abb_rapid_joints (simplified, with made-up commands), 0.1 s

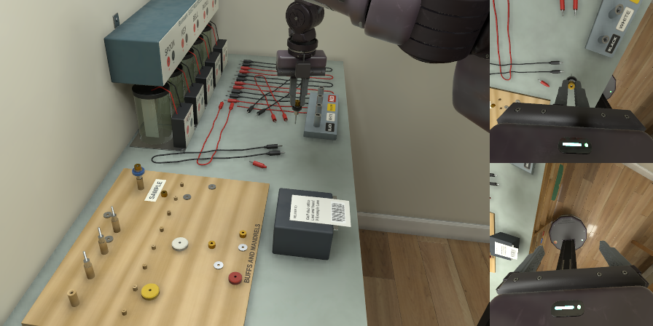R joints 157 23 -123 137 -43 40 -157, 300 -68 322, 0 0 -100, 0 -100 0, 110. L joints 100 42 -112 96 -74 6 128, 499 211 148, 0 0 -100, -27 -96 0, 12. Torso joints 828. Base. Camera -377 631 635, 78 -25 -58, -30 -95 1
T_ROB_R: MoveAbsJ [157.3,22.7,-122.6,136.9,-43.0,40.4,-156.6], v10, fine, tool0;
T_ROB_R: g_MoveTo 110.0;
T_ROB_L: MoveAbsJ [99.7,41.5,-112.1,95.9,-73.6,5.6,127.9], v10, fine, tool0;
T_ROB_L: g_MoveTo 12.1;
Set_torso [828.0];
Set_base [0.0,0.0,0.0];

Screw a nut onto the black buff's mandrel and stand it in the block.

T_ROB_R: MoveAbsJ [157.1,22.5,-122.7,137.0,-42.8,40.0,-156.5], v10, fine, tool0;
T_ROB_L: MoveAbsJ [100.2,31.1,-114.0,87.9,-71.1,9.1,135.2], v500, fine, tool0;
T_ROB_L: g_MoveTo 0.0;
Set_torso [829.8];
